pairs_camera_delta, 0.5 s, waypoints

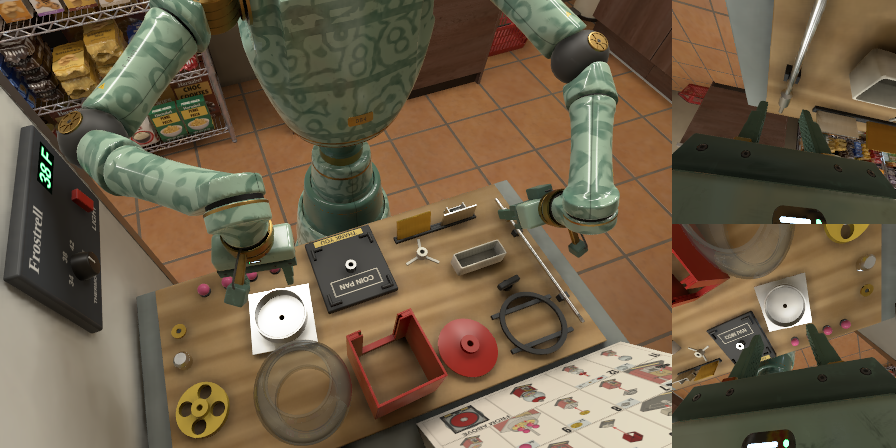R -111 90 665, 5 55 84, -99 16 -5, 60. L 381 -29 874, -15 -1 99, -95 29 -14, 45. Base. Camera 792, -4 -55 -84

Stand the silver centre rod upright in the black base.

R: position x=+0 y=+0 z=+0 | L: position x=-1 y=+9 z=+31 | base forward=+0 left=+0 turn_left=+0.0
